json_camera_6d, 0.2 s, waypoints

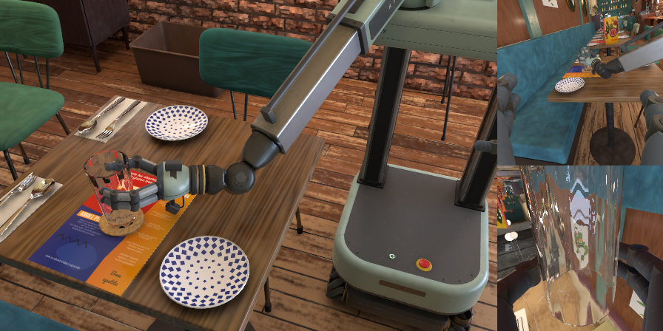R -261 30 885, -98 1 -19, 15 62 -77, 66, tips 0 -43 145, 12 39 146, -12 41 147. L 377 2 705, -99 -3 17, 16 -45 88, 126, tips 0 75 145, 12 -74 147, -12 -74 147. Camera 687, -2 -77 -63
{"right": {"position": [-0.261, 0.030, 0.885], "rotation": [-0.110, 0.781, 0.615, 0.154, 0.625, -0.765], "gripper": 0.066, "thumb": [0.000, -0.043, 0.145], "index": [0.012, 0.039, 0.146], "middle": [-0.012, 0.041, 0.147]}, "left": {"position": [0.377, 0.002, 0.705], "rotation": [-0.054, -0.890, -0.452, 0.160, -0.455, 0.876], "gripper": 0.126, "thumb": [0.000, 0.075, 0.145], "index": [0.012, -0.074, 0.147], "middle": [-0.012, -0.074, 0.147]}}

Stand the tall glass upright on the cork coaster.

{"right": {"position": [-0.260, 0.033, 0.889], "rotation": [-0.113, 0.781, 0.614, 0.154, 0.625, -0.766], "gripper": 0.051, "thumb": [0.000, -0.006, 0.135], "index": [0.012, 0.008, 0.139], "middle": [-0.012, 0.009, 0.140]}, "left": {"position": [0.377, 0.001, 0.705], "rotation": [-0.054, -0.891, -0.452, 0.160, -0.454, 0.876], "gripper": 0.126, "thumb": [0.000, 0.075, 0.145], "index": [0.012, -0.074, 0.147], "middle": [-0.012, -0.074, 0.147]}}
